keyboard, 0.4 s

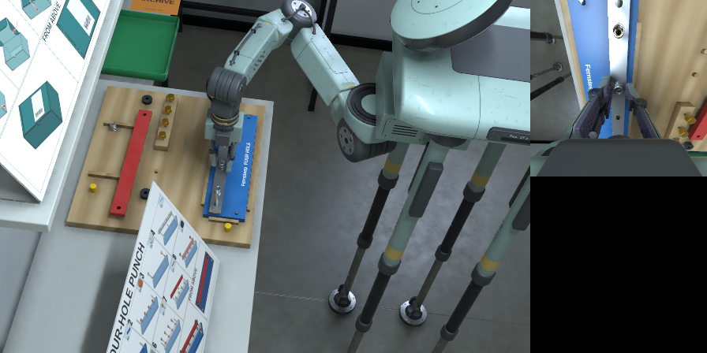R 34 1403 1193, 1 100 -1, -100 1 8, 23. Base. Camera 2311, 8 77 63, 100 -10 0

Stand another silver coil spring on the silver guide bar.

> r19 w4
